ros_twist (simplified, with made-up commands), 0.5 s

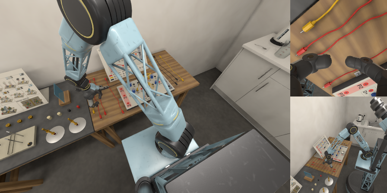R 555 305 79, 0 -11 -99, 81 -58 7, 24, tips 0 -25 158, 30 125 157, 0 22 160, -30 125 157. Base. Camera 4 173 789, 51 -24 -83, -43 -90 0

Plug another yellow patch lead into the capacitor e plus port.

twist: {linear: {x: -0.028, y: 0.103, z: -0.017}, angular: {x: -0.11, y: 0.12, z: -0.71}}
gripper: {position: 0.024}
thumb: {thumb_x: 0.000, thumb_y: 0.000, thumb_z: 0.000}
index: {index_x: 0.000, index_y: 0.000, index_z: 0.000}
middle: {middle_x: 0.000, middle_y: 0.000, middle_z: 0.000}
ring: {ring_x: 0.000, ring_y: 0.000, ring_z: 0.000}
cmd_vel: {linear: {x: 0.000, y: 0.000}, angular: {z: 0.000}}
